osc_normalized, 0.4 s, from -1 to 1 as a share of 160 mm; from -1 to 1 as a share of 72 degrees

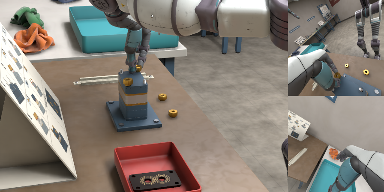R 546 -429 444, 0 0 -100, 100 0 0, 119, tips 21 -14 152, 30 130 154, 6 130 155. L 691 112 134, 1 -1 -100, 54 84 0, 9, tips 21 -37 153, 25 -76 155, 9 -56 78. Camera 837 1342 585, -12 -91 -40, -99 13 1

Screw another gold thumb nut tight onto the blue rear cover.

[0.000, 0.000, 0.000, 0.000, 0.000, 0.000, -1.00, 0.000, 0.000, 0.000, 0.000, 0.000, 0.000, 0.000, 0.000, 0.000, -0.001, -0.003, 0.000, 0.001, 0.005, -0.100, 0.81, -0.004, 0.056, 0.013, -0.007, -0.061, 0.014, 0.000, 0.011, 0.005]
